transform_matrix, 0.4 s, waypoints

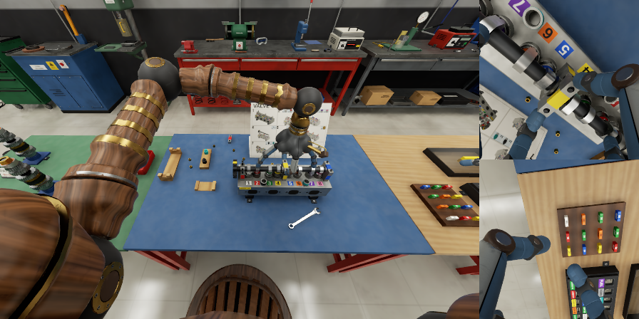R 501 -796 256, 0 0 -100, 74 -67 0, 39, tips 0 -29 179, 145 0 158, 0 29 178, -140 0 163. L 573 -106 172, -1 0 -100, -99 -16 1, 58, tips 0 38 178, 116 0 177, 1 -40 178, -116 0 177. Base. Head 10 48. Camera 114 9 693, 65 12 -75, 18 -98 0
right matrix: 0.669 0.743 -0.002 0.501 0.743 -0.669 0.001 -0.796 0.000 -0.002 -1.000 0.256; gripper: 0.039; thumb: 0.000 -0.029 0.179; index: 0.145 0.000 0.158; middle: 0.000 0.029 0.178; ring: -0.140 0.000 0.163
left matrix: 0.158 -0.987 -0.010 0.573 -0.987 -0.158 0.002 -0.106 -0.003 0.010 -1.000 0.172; gripper: 0.058; thumb: 0.000 0.038 0.178; index: 0.116 0.000 0.177; middle: 0.001 -0.040 0.178; ring: -0.116 0.000 0.177
base: 0.000 0.000 0.000
head: 0.176 0.841

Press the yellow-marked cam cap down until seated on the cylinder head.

right matrix: 0.669 0.743 -0.002 0.500 0.743 -0.669 -0.001 -0.796 -0.002 -0.001 -1.000 0.257; ring: -0.146 0.000 0.157
left matrix: 0.165 -0.986 -0.023 0.574 -0.986 -0.166 0.022 -0.106 -0.026 0.019 -0.999 0.175; gripper: 0.043; thumb: 0.000 0.024 0.172; index: 0.116 0.000 0.176; middle: 0.001 -0.016 0.168
base: 0.000 0.000 -0.001
